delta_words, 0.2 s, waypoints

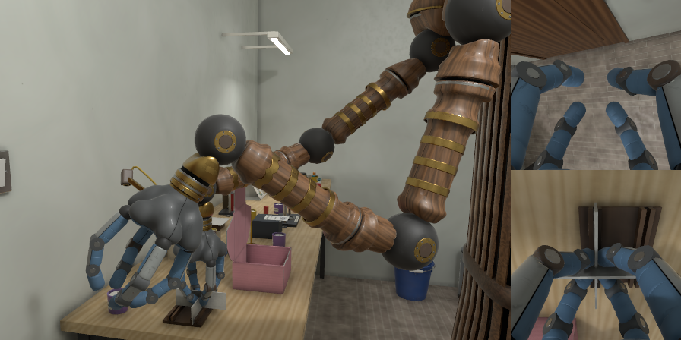R -136 465 961, 0 100 0, -55 0 83, 7, tips 0 -13 179, 14 0 179, 0 14 179, -14 0 179. L -212 274 595, -56 82 -16, -34 -5 94, 44, tips 0 32 179, 32 0 179, 0 -32 179, -32 0 179. Base. Camera 514, 0 14 99, 100 0 0

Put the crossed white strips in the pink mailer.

R up 7 close 7t500507496i492500495m500492495r509500495 L right 0t500500500i500500500m500500500r501500500 B500500500
